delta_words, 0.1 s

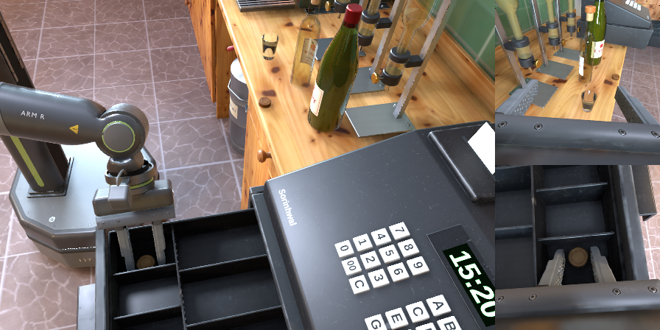R -130 592 288, 11 85 -52, -98 0 -21, 36. L 58 458 985, 55 31 -78, -83 7 -56, 110. Camera 631, 4 77 63, 100 -5 0

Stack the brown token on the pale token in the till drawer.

R up 19 ccw 1 L right 0 tipaway 0
